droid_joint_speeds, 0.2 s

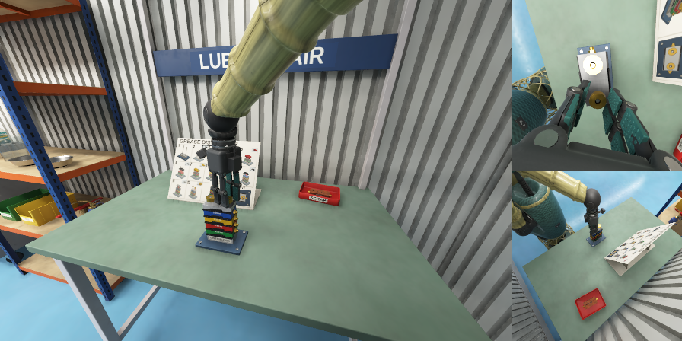R joints 168 -5 30 105 -1 -63 159, 585 71 173, -1 0 -100, 78 -62 -1, 34. Torso joints 408. Base. Camera 142 -1 434, 93 -3 -38, -3 -100 0

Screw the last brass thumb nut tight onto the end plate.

[-0.28, 0.40, 0.43, -0.03, -0.68, -0.09, -1.49, 0.70, -0.001, 0.000, 0.000, 0.00]
